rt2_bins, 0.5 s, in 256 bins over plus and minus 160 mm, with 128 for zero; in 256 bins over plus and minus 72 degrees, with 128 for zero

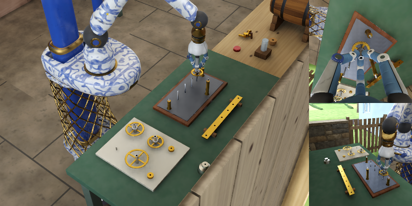R 444 246 930, 0 1 -100, 100 0 0, 7, tips 0 -10 146, 11 6 146, -10 6 146. Base. Camera 1177 -970 2094, -45 55 -70, 79 61 -4

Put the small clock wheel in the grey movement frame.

0 128 128 119 128 128 128 255 128 128 128 128 128 128 128 128 128 128 128 128
